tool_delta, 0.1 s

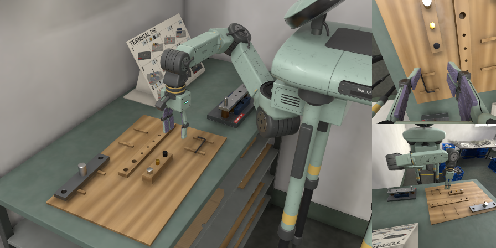R -27 740 1114, 0 100 1, -77 0 63, 56. Base. Camera 1707, 0 54 84, 100 -1 0

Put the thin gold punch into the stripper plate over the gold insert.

R554497505501501502500 B500500500
